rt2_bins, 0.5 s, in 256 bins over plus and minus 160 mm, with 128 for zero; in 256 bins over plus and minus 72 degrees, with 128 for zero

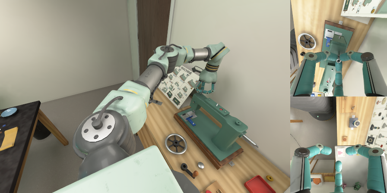R 304 -349 397, 0 0 -100, 86 -51 0, 40, tips 0 -28 133, 24 14 133, -24 14 133. L 606 423 271, 0 0 -100, 71 71 0, 8, tips 0 12 132, 10 -6 132, -11 -6 132. Base. Head 65 41. Camera 62 76 708, 32 68 -65, 90 -43 0

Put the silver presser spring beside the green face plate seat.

0 128 128 128 128 128 128 183 128 128 128 128 128 128 128 128 128 128 128 118 128 128 128 255 128 128 128 128 128 128 128 128 128 128 128 128 128 128
